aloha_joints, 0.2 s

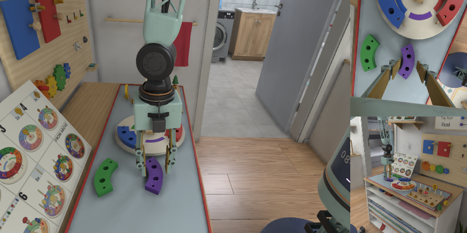R joints 8 52 120 0 8 -105, 673 -85 54, -1 0 -100, -99 -13 1, 62. Torso joints 160. Base. Camera 669 435 557, -7 -85 -52, -100 5 6
[0.132, 0.909, 2.092, 0.002, 0.147, -1.834, 0.35, 0.160, 0.000, 0.000, 0.000]

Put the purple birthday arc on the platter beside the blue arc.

[0.132, 0.928, 2.091, 0.004, 0.126, -1.835, 0.35, 0.160, 0.000, 0.000, 0.000]
